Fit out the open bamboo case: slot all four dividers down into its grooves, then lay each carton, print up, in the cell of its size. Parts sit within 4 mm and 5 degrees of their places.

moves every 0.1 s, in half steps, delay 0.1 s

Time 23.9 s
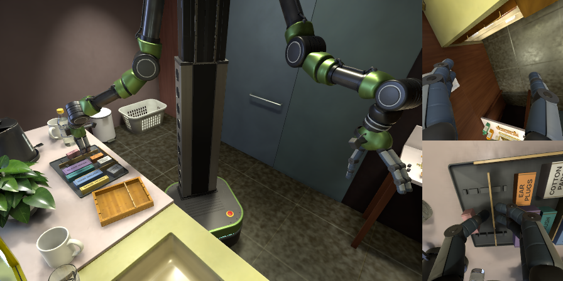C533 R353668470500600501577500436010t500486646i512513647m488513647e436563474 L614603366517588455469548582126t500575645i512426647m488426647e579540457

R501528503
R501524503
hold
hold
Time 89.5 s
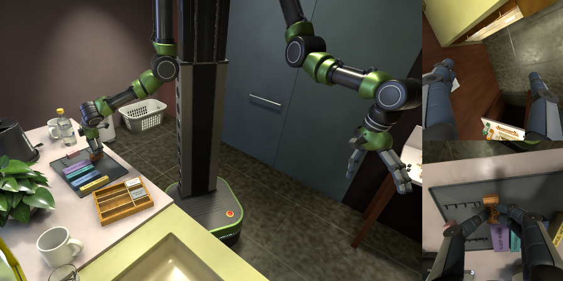C533 R370660465500600500575500434010t500486645i512514647m488514646e455565478 L614603366517588455469548582126t500575645i512426647m488426647e580540457

R530452476500506500500t500507497i500493497m500494498
R549468458500508500500
R566480438500510500500
R582492424500508500500
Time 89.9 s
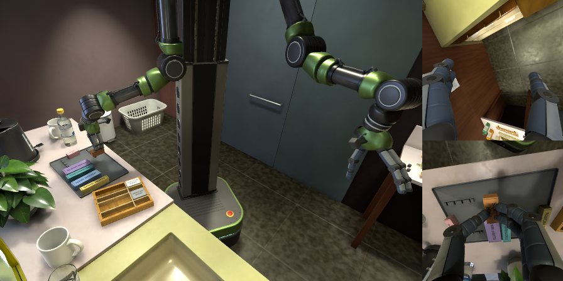C533 R379655457499600501572501430010t500486645i512514647m488514646e461565482 L614603366517588455469548582126t500575645i512426647m488426647e580540457

R590496415498510499500
R595500411498510499500
R595500411498510499500
R597502412498510499500
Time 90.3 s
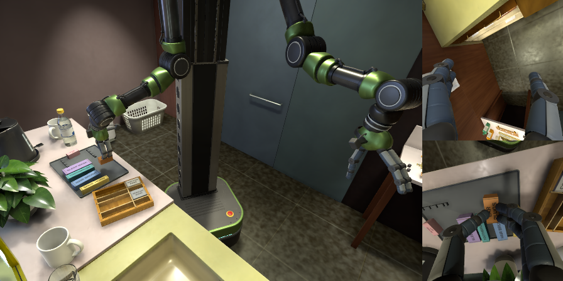C533 R394654444499600501568501427010t500486645i512514647m488514646e462564486 L614603366517588455469548582126t500575645i512426647m488426647e579540457

R595500411498510499500
R596500410499510497500
R596500410499510497500
R596500410499510497500
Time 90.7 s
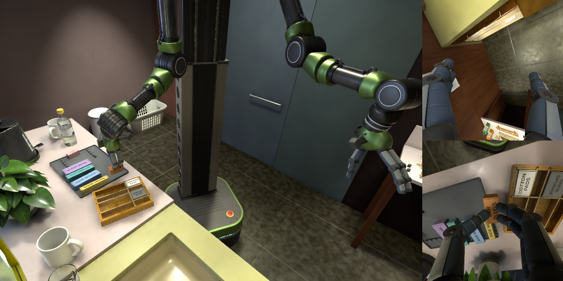C533 R411654428499600501564502423010t500486645i512514647m488514646e457565485 L614603366517588455469548582126t500575645i512426647m488426647e579540457

R595500411499510497500
R594500409498510496500
R592502412498510496500
R591504414498510499500
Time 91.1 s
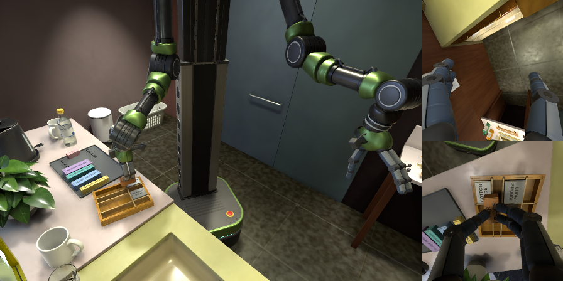C533 R427655412499600501559501419010t500486645i512514647m488514646e453565476 L614603366517588455469548582126t500575645i512426647m488426647e579540457

R581508426498510499500
R564514441499508497500
R541522462499506497500
R520526480
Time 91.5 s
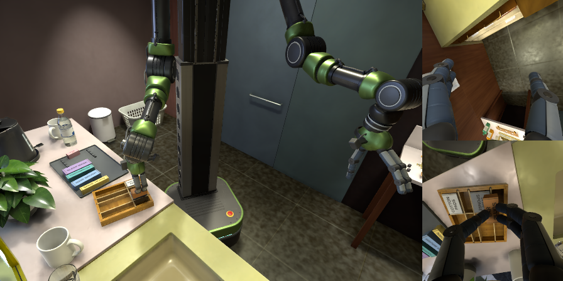C533 R439657401499600501555501416010t500486645i512514647m488514646e453564464 L614603366517588455469548582126t500575645i512426647m488426647e579540457

R508522495
hold
hold
hold
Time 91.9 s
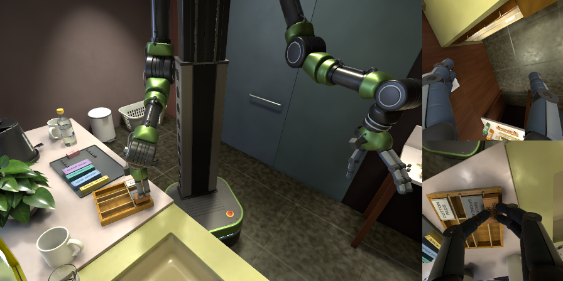C533 R440660400500600500554500416010t500486645i512514647m488514646e453564462 L614603366517588455469548582126t500575645i512426647m488426647e579540457

R497498501499500497500
R494500501500502493500
R493502500504502483500
R492506497510500478500
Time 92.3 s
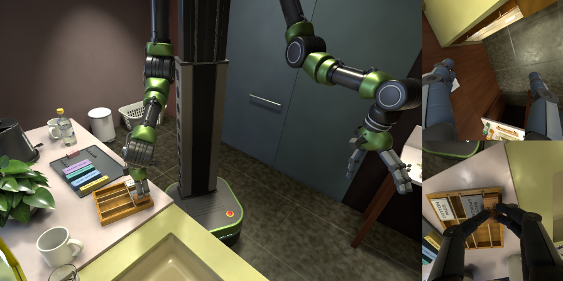C533 R440660400504600501554499416010t500486645i512514647m488514646e452564461 L614603366517588455469548582126t500575645i512426647m488426647e579540457

R495508497510500480500
R497510498
R497508501
R494506501
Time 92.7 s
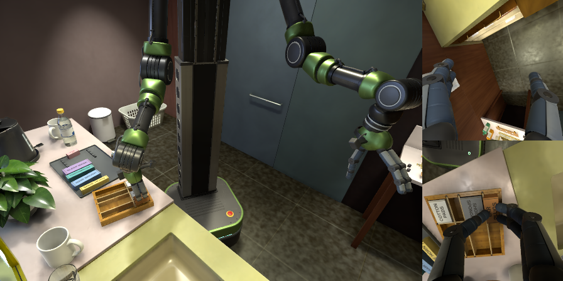C533 R439662400512599506554498416010t500486645i512514647m488514646e451562456 L614603366517588455469548582126t500575645i512426647m488426647e579540457

R497504501499500502500
R499502502498500503500
R502502504496500507500
R504504505494500510500
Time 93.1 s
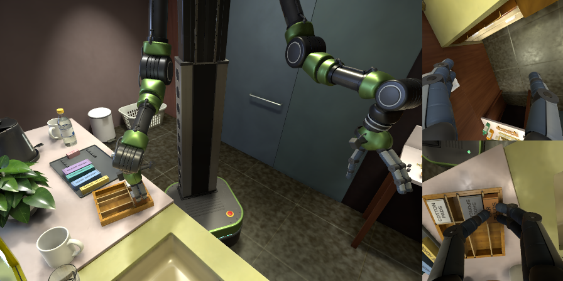C533 R439663400511599505554498416010t500486645i512514646m488514646e451562456 L614603366517588455469548582126t500575645i512426647m488426647e579540457

R506504506491500513500
R508504505491500513500
R506502506494500510500
hold
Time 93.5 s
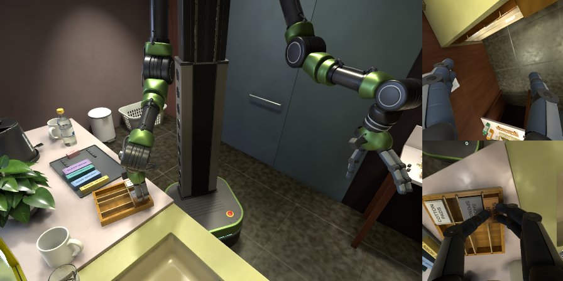C533 R440664400503600500554498416010t500486645i512514646m488514646e452563460 L614603366517588455469548582126t500575645i512426647m488426647e579540457

hold
hold
R501506503
R501514503
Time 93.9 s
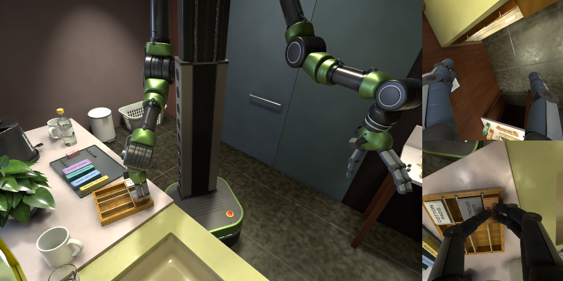C533 R440665400502600499554498416010t500486645i512514646m488514646e452563460 L614603366517588455469548582126t500575645i512426647m488426647e579540457

R501518503
R500516500
R500510500
Rt500508497
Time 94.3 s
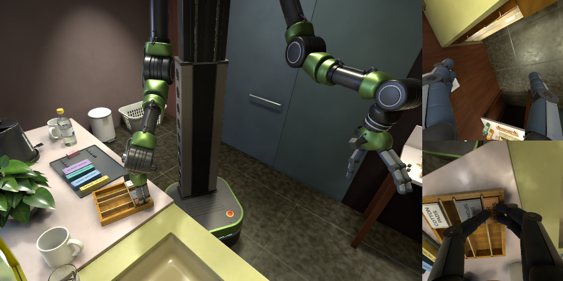C533 R440667400502600500554498416010t500486645i512513646m488514646e452563458 L614603366517588455469548582126t500575645i512426647m488426647e579540457

Rt500505498i500496498m500497498
R499502502t500499500i500501500m500501500
Rt500495500i500504500m500504500
Rt500494501i500504500m500504501
Ri500505501m500504501
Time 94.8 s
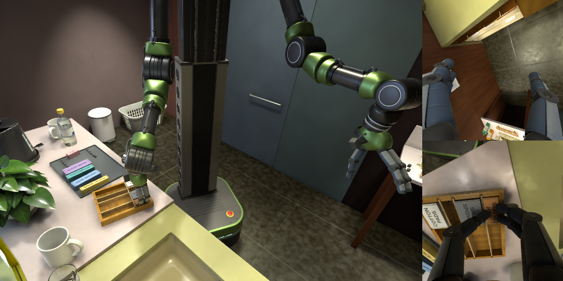C533 R440667400502600499554498416015t500484644i512516646m488516646e452563457 L614603366517588455469548582126t500575645i512426647m488426647e579540457

Rt500495502i500502501
R500494504t500495502i500501500m500501500
R500488504t500494502
R500474504
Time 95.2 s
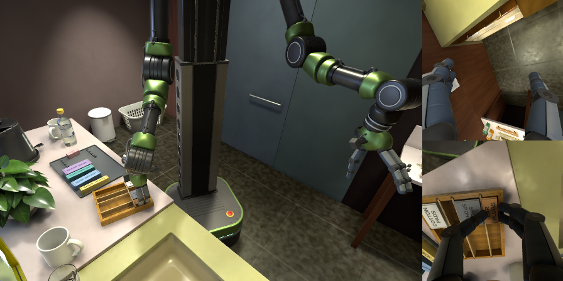C533 R440667400502600499554498416019t500482645i512518647m488518647e452563458 L614603366517588455469548582126t500575645i512426647m488426647e579540457

R498462503t500501501i500497500m500497500
R490462508500498500500t500505498i500497499m500497499
R479474518500496500500t500509497i500495499m500495499
R457486534500492500500t500503499i500499500m500499500
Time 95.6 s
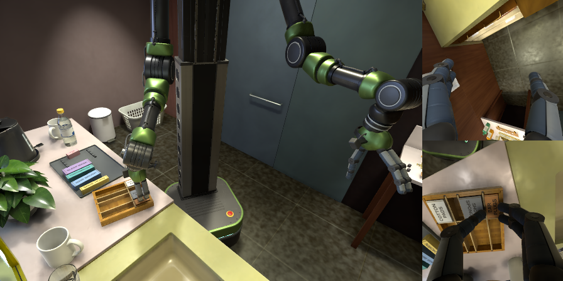C533 R439661401503600499554498416017t500482645i512516646m488516646e452564463 L614603366517588455469548582126t500575645i512426647m488426647e579540457

R434492550500488500500t500504499i500498499m500498499
R413496565500486500500t500499500i500500501m500500501
R399498575499486502500t500503499i500497499m500497499
R391498580501488503500t500499500i500501500m500500501
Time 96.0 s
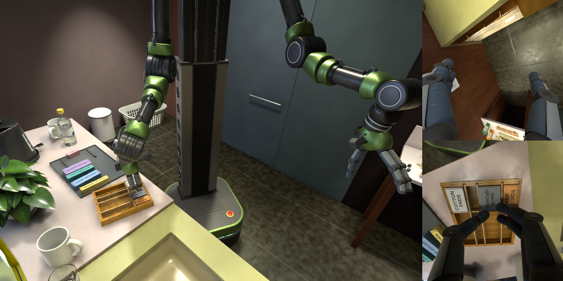C533 R427660409503600500560498420012t500486644i512514646m488514646e452565472 L614603366517588455469548582126t500575645i512426647m488426647e579540457

R390498582501488503500t500503499i500498499m500497499
R390498579501486503500t500498502i500502501m500502501
R390500579501486503500
R390500582501486503500
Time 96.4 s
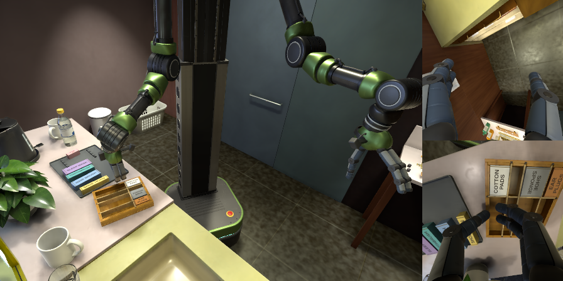C533 R408660423503600500566498425011t500486645i512514646m488513646e454565479 L614603366517588455469548582126t500575645i512426647m488426647e579540457

R389500581501486503500t500499500
R389500581501486503500
R389500581500486504500
R389498581500486504500
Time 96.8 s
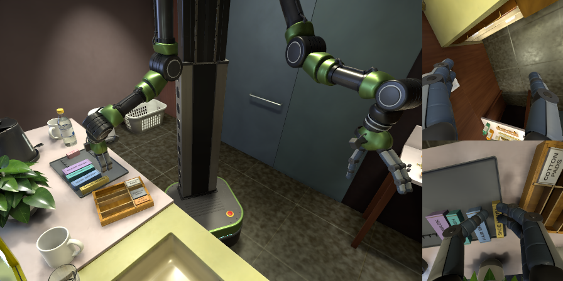C533 R388660437503600500572498431013t500484645i512515646m488515647e454565478 L614603366517588455469548582126t500575645i512426647m488426647e579540457

R389498581501486503500
R389498581501486503500
R388500582501486503500
R388498582501488503500
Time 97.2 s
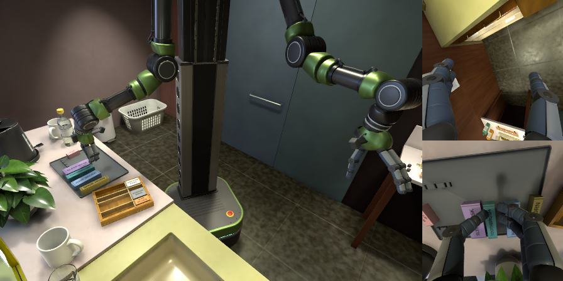C533 R369660451502600500578498437013t500484645i512515646m488515647e448565475 L614603366517588455469548582126t500575645i512426647m488426647e579540457

R387498580501488503500
R391500577501486503500
R399504573501486503500
R418510561501488503500
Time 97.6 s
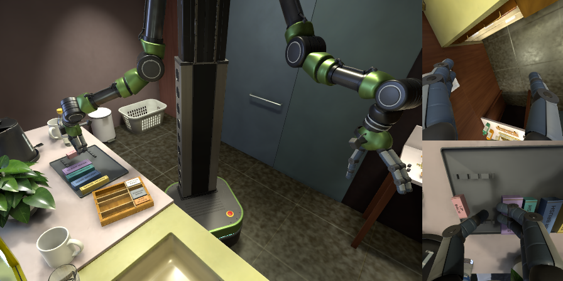C533 R347660466501600500583499445013t500484645i512515646m488515647e435563474 L614603366517588455469548582126t500575645i512426647m488426647e580540457

R439516547501492503500
R467522526
R485524512
hold
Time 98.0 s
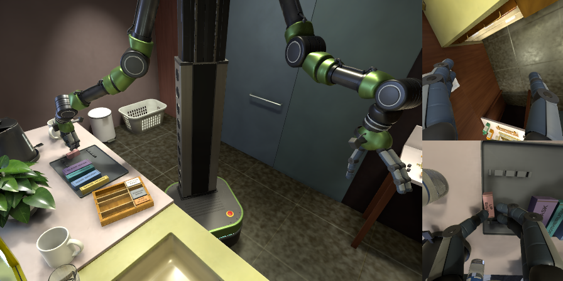C533 R339664471500600500585500448013t500484645i512515646m488515647e425560473 L614603366517588455469548582126t500575645i512426647m488426647e580540457

hold
hold
hold
R501500503
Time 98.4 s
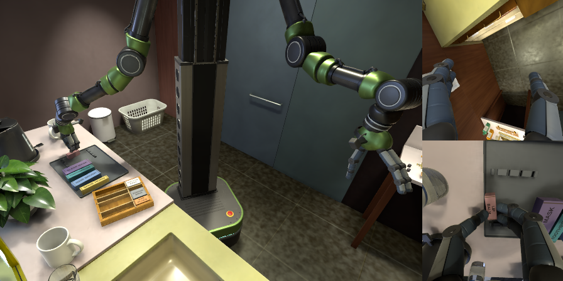C533 R339665471500600500585500448013t500484645i512515646m488515647e424560473 L614603366517588455469548582126t500575645i512426647m488426647e580540457

hold
R500506500
R500512500500502500500
R500516500
R500516500
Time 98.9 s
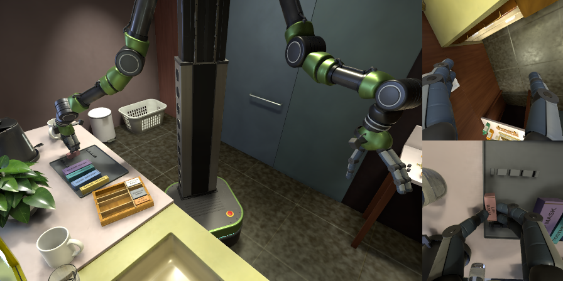C533 R339667471500600500585500447013t500484645i512515646m488515647e422559473 L614603366517588455469548582126t500575645i512426647m488426647e580540457

R500512500
R502508501
R501504503
hold
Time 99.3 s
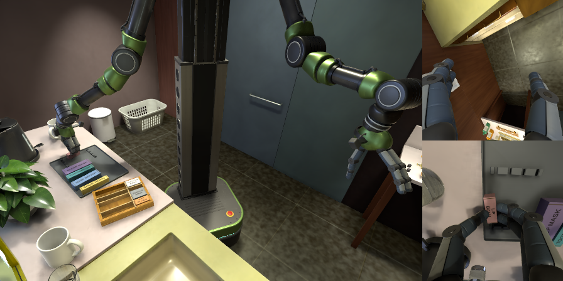C533 R339669471500600501585500447013t500485645i512515646m488515647e420559472 L614603366517588455469548582126t500575645i512426647m488426647e580540457

Rt500499501
Rt500502501i500496500m500495500
Rt500503501i500495500
Rt500504500m500494500
R503502502498500499500t500505500i500499500m500499499
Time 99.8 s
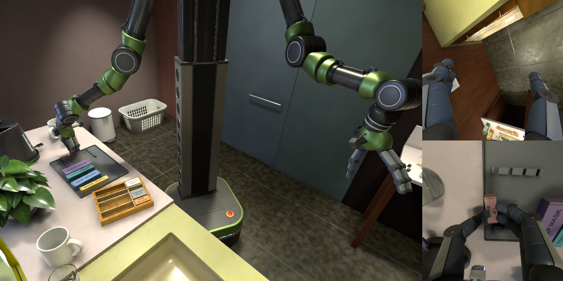C533 R339669471500600501585501447009t500486646i512512647m488513648e420558472 L614603366517588455469548582126t500575645i512426647m488426647e580540457

Rt500506500
hold
Rt500507499
Rt500505498i500496499m500497499
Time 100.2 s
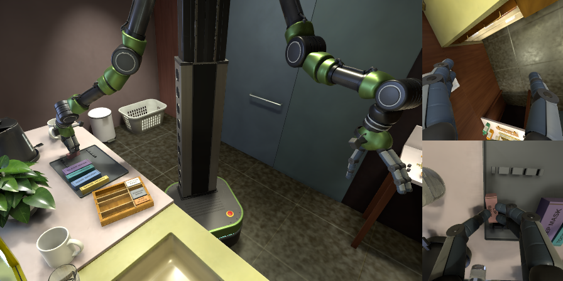C533 R338668471500600500585500447007t500489647i512513647m488513647e420559473 L614603366517588455469548582126t500575645i512426647m488426647e580540457

Rt500508496i500493498m500494498
Rt500509495i500491497m500491497
R503504502t500510495i500491497
R503496502
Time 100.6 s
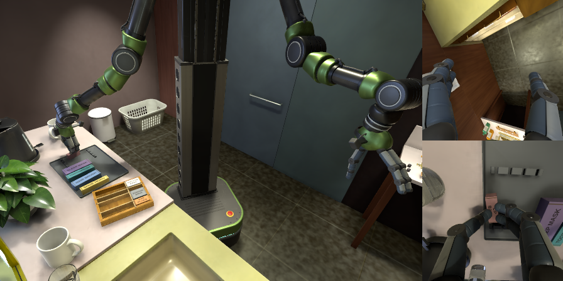C533 R339668471500600500585500447004t500490646i512511647m488511646e420559473 L614603366517588455469548582126t500575645i512426647m488426647e580540457

R503484502
R501462503
R502440501
R512434496500502500500
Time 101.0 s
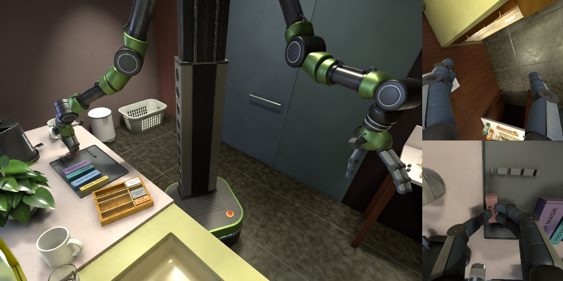C533 R339663471500600500585500447004t500490645i512511647m488512647e425561473 L614603366517588455469548582126t500575645i512426647m488426647e580540457

R525442490500504500500
R547460475500508500500
R565474461500512500500
R586488448500514500500
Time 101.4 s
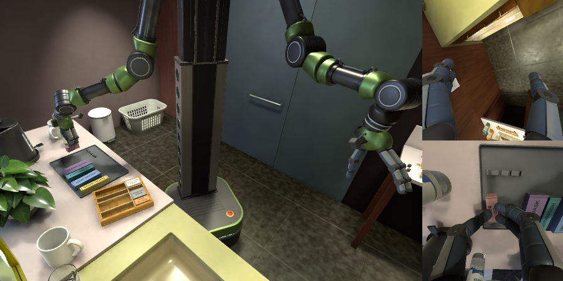C533 R346655467500600500582500443004t500490645i512512647m488512647e437563474 L614603366517588455469548582126t500575645i512426647m488426647e580540457

R600494441500514500500
R609500437498514499500
R610500435498514499500
R610500435498514499500
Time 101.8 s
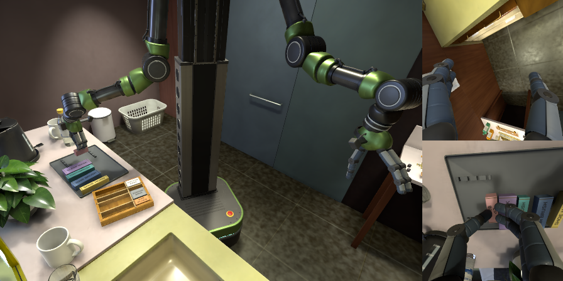C533 R361654458500600500578500437004t500490645i512512647m488512647e450565476 L614603366517588455469548582126t500575645i512426647m488426647e579540457

R609500434500514500500
R610500435498514499500
R608500436498514499500
R609500434498514499500
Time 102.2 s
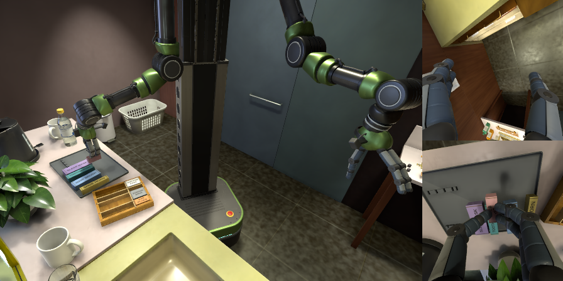C533 R381654446499600500572501431004t500490645i512512647m488512647e458565482 L614603366517588455469548582126t500575645i512426647m488426647e579540457

R609500434499514497500
R610500433499514497500
R610500435499516497500
R610500435498516499500
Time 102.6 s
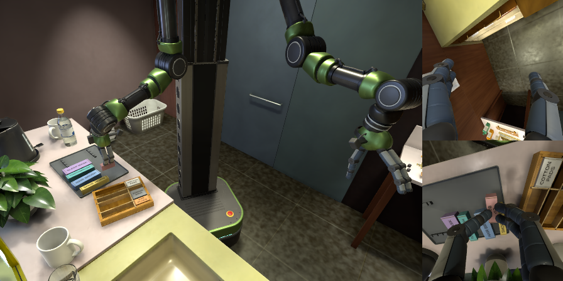C533 R403654433499600501565501424004t500490645i512512647m488512647e459565485 L614603366517588455469548582126t500575645i512426647m488426647e579540457

R609500434498514499500
R606502435499514497500
R599506438499514497500
R583514449498512496500
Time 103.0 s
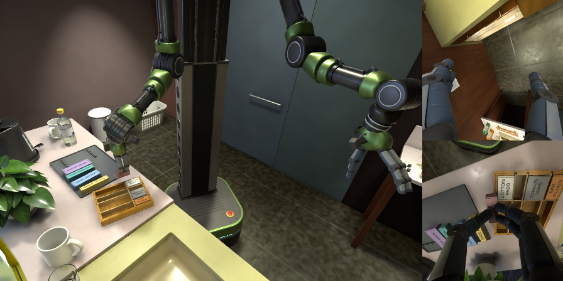C533 R421655422498600501558501418004t500490645i512512647m488512647e455565483 L614603366517588455469548582126t500575645i512426647m488426647e579540457

R563520462498510496500
R536524478
R515524491
R503518499
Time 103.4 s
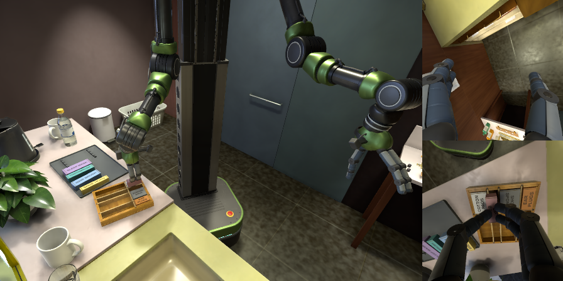C533 R429659417499600500554500416004t500490645i512512647m488512647e454565479 L614603366517588455469548582126t500575645i512426647m488426647e579540457

hold
hold
hold
R499500502498500499500
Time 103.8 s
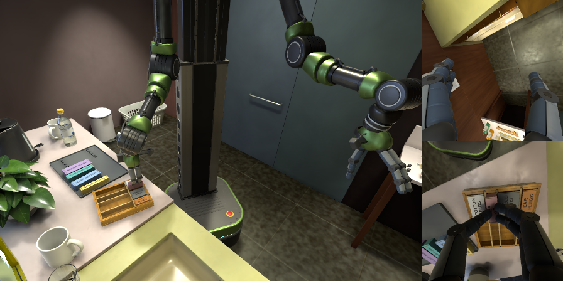C533 R430660417500600500554500416004t500490645i512512647m488512647e454565478 L614603366517588455469548582126t500575645i512426647m488426647e579540457

R496500502497500498500
R493502500502500489500
R491504499509500482500
R492508497511500483500
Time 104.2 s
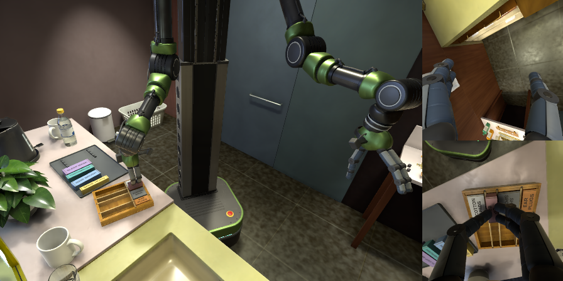C533 R429660417505600501554498416004t500490645i512512647m488512647e453565476 L614603366517588455469548582126t500575645i512426647m488426647e579540457

R496510500
R497510501
R496506500
R496504500
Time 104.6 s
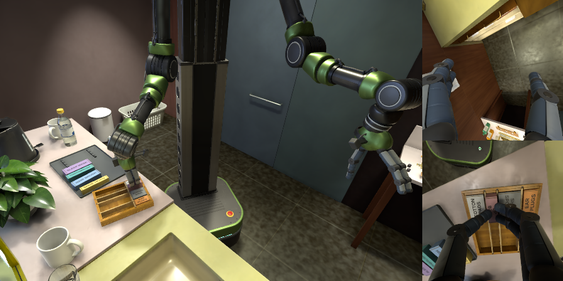C533 R428662416510599504554498416004t500490645i512512647m488512647e452565473 L614603366517588455469548582126t500575645i512426647m488426647e579540457

R497502501498500503500
R501504503496500507500
R505504503492500512500
R507506504491500513500
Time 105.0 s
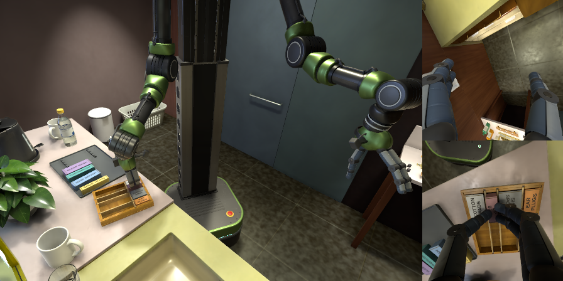C533 R428663416506600502554499416004t500491645i512512647m488512647e452565474 L614603366517588455469548582126t500575645i512426647m488426647e579540457

R507504504491500513500
R504502505
R502500504495500504500
hold
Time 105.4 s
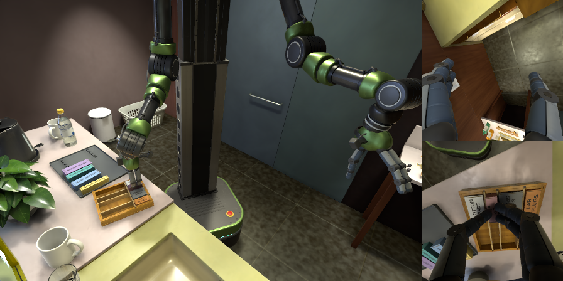C533 R429664417500600498554498416004t500491645i512512647m488512647e453565477 L614603366517588455469548582126t500575645i512426647m488426647e579540457

R501500503
hold
hold
R501506503
R501512503
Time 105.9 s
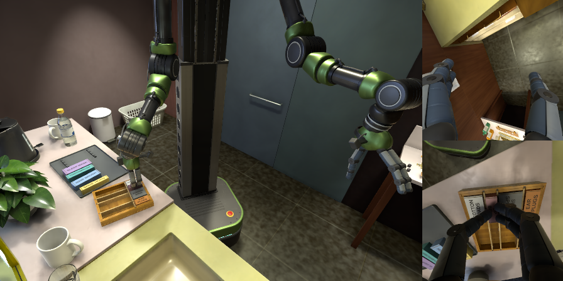C533 R429664417500600498554498416004t500491645i512512647m488512647e453565477 L614603366517588455469548582126t500575645i512426647m488426647e579540457

R501516503
R501516503
R499512502
hold
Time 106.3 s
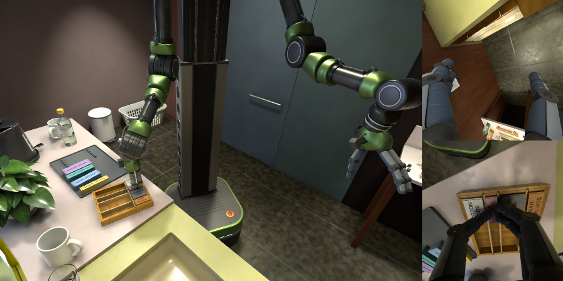C533 R429667417500600498554498416004t500490645i512512647m488512647e453565475 L614603366517588455469548582126t500575645i512426647m488426647e579540457

Rt500506497i500494498m500495498
R499500502502500501500t500499499i500499499m500500499
Rt500494500i500503500m500503500
Rt500493500i500504500m500504500
